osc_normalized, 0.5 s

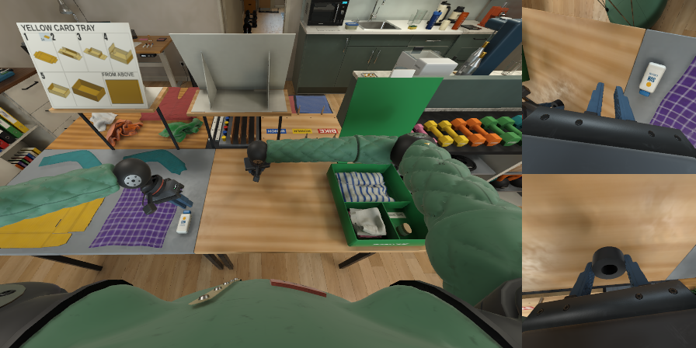R 680 28 94, 34 7 -94, -19 98 0, 52. L 442 281 181, 0 -43 -90, 0 90 -43, 20. Base. Head 0 52. Camera 137 5 763, 61 0 -79, 0 -100 0

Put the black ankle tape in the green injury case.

[-0.175, -0.537, 0.113, 0.008, -0.001, -0.052, 0.08, 0.000, 0.000, 0.000, 0.000, 0.000, 0.000, 0.64, 0.000, 0.000, 0.000, 0.000, 0.000]
